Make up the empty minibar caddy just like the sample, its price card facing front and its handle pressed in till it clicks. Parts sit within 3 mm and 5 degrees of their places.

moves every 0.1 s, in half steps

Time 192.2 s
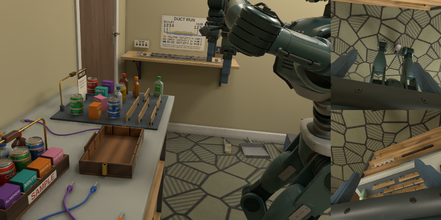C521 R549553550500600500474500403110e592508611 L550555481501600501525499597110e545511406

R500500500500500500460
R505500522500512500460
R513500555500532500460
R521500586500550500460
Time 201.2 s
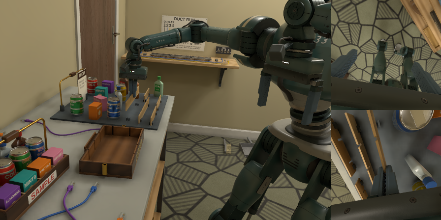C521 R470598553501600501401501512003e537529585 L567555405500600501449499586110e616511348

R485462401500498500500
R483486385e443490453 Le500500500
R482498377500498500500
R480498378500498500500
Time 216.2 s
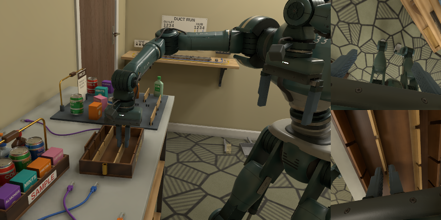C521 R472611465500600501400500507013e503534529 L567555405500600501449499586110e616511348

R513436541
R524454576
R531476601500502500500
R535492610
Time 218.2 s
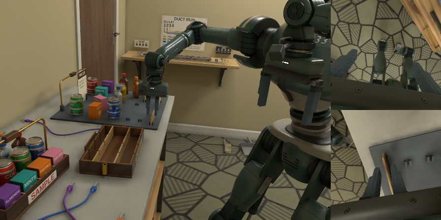C521 R493610528501600501401501512018e536530583 L567555405500600501449499586110e616511348

R500530500
hold
R500500500
R500500500500500500482
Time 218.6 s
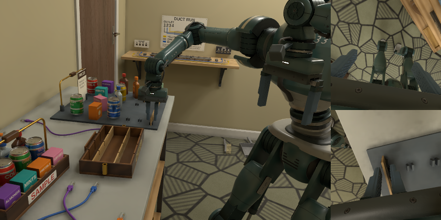C521 R493614528501600501401501512018e535531583 L567555405500600501449499586110e616511348

hold
hold
hold
hold
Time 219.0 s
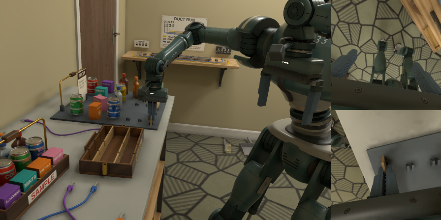C521 R493614528501600501401501512003e535531583 L567555405500600501449499586110e616511348

hold
R500484500
R500466500
R500446500
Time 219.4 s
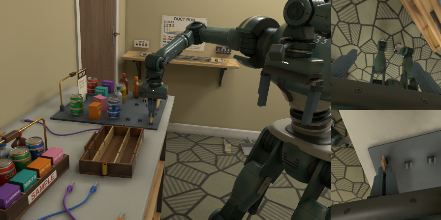C521 R493609528501600501401501512003e536530583 L567555405500600501449499586110e616511348

R499438494500496500500
R493442465500478500500
R487454431502458500500
R482474406502446500500e430488443 Le500500500
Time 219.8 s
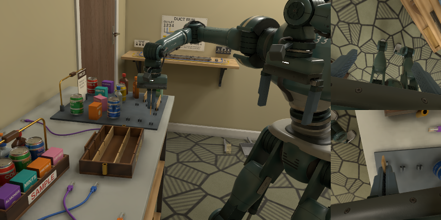C521 R491598518500600501400501492003e533530581 L567555405500600501449499586110e616511348

R479490398500442500500
R478498396498440500500
R480502394498438500500
R478500394498438500500
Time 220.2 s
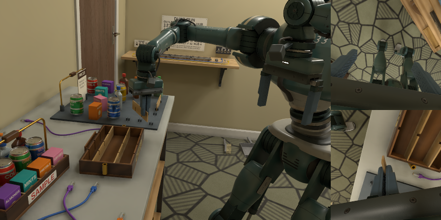C521 R486598496500600501413501450003e517528565 L567555405500600501449499586110e616511348

R480500394500438500500
R480500394500438500500
R478498394498438502500
R478498394498438502500e467498401
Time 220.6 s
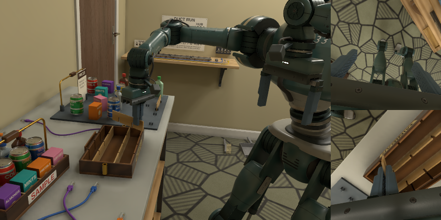C521 R482598474500600501444501417003e507528546 L567555405500600501449499586110e616511348

R480500396498438500500e475496398
R480500394498438500500
R479502400498442502500
R484518423498454502500
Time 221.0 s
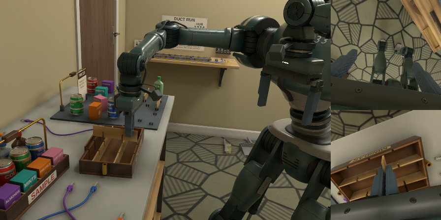C521 R477598453500600500483500401003e503528524 L567555405500600501449499586110e616511348

R490532451500470502500
R495528478500486500500
hold
hold
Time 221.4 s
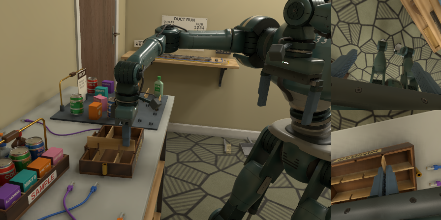C521 R477603448500600500493500400003e503531517 L567555405500600501449499586110e616511348

hold
hold
R500504502502500512500
R502508502503502522500
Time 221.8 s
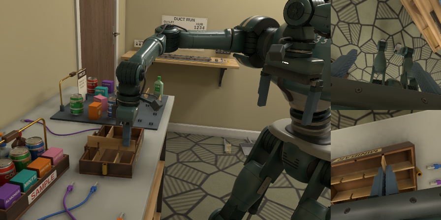C521 R477603449495600501493500400003e503531517 L567555405500600501449499586110e616511348

R502510502502500518500
R500510500
R498512500
R500510500
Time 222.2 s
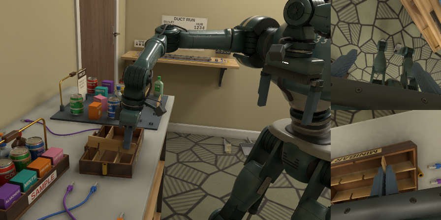C521 R477605449490599501493501400003e503531518 L567555405500600501449499586110e616511348

R504506499
hold
R502502500500500498500
R502502500499502494500
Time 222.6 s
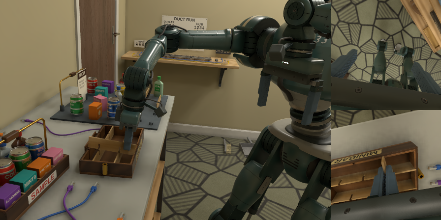C521 R477606449490600501493500400003e503531518 L567555405500600501449499586110e616511348

R500504500499500492500
R500504500499500490500
R500506500501500490500
R498508500501500490500
